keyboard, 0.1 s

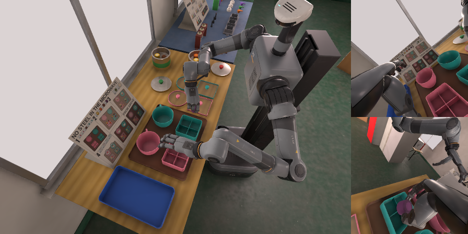R 93 855 633, -3 100 1, 12 1 -99, 19, tips 17 22 123, 25 69 124, 6 45 64, -14 43 56. L 9 787 353, -24 96 11, 88 27 -40, 96, tips 17 37 107, 32 -130 106, 6 -131 108, -21 -131 103. Base. Camera 1026, -1 83 56, 100 1 0

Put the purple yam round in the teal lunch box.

R> d3 f14 s10 q2 x15
